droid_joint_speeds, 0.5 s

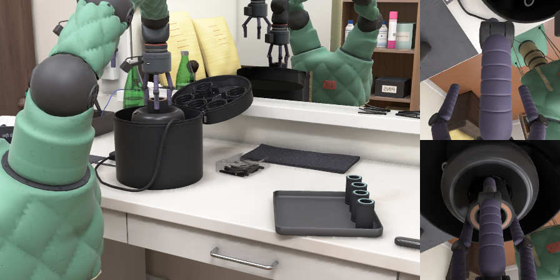R joints -21 50 13 58 -21 66 30, 635 28 220, 0 0 -100, 0 -100 0, 59. L joints -9 20 9 91 -22 64 19, 535 172 321, 0 0 -100, 0 -100 0, 102. Torso joints 224. Camera -770 -928 551, 84 47 -25, 49 -87 -1

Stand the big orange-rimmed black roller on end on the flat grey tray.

[0.11, -0.32, -0.02, 0.18, 0.00, 0.12, -0.15, 0.52, 0.00, 0.00, 0.00, 0.00, 0.00, 0.00, 0.00, 0.00, 0.000]
